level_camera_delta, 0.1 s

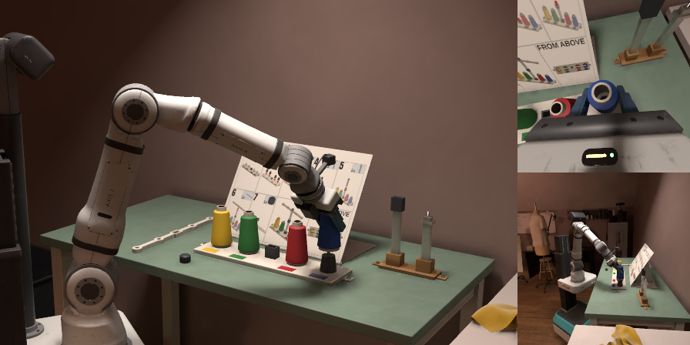R 179 524 1696, 43 77 48, 75 0 -66, 49. Base. Camera 655, 0 23 97, 100 -1 0

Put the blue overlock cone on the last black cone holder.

R500521500500500500491 B500500500
